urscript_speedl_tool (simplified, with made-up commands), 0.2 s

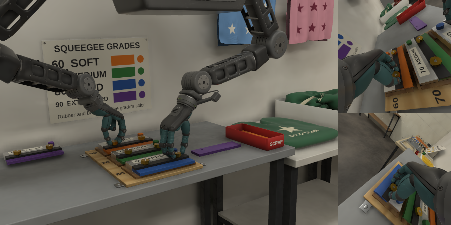R 11 335 1017, -1 100 1, -73 0 -68, 30, tips 15 24 124, 24 70 126, 6 70 125, -10 40 65. L -197 336 1161, -1 100 0, -72 -1 -69, 17, tips 16 -30 124, 24 -62 124, 6 -62 125, -10 -41 58. Base. Camera 1236, -1 21 98, 100 3 0

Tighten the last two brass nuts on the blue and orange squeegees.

right: speedl(in_tool([0.001, 0.001, -0.002, 0.00, 0.01, -1.66]), a=5)
right: rq_move(173)
right: set_thumb([0.000, 0.000, 0.000])
right: set_index([0.000, 0.000, 0.000])
right: set_middle([0.000, 0.000, 0.000])
right: set_ring([0.000, 0.000, 0.000])
left: speedl(in_tool([-0.001, -0.001, 0.004, -0.01, 0.00, 1.64]), a=5)
left: rq_move(247)
left: set_thumb([-0.007, -0.002, 0.001])
left: set_index([0.000, 0.000, 0.000])
left: set_middle([0.000, 0.000, 0.000])
left: set_ring([0.000, -0.005, -0.007])
set_base([0.000, 0.000, 0.00])
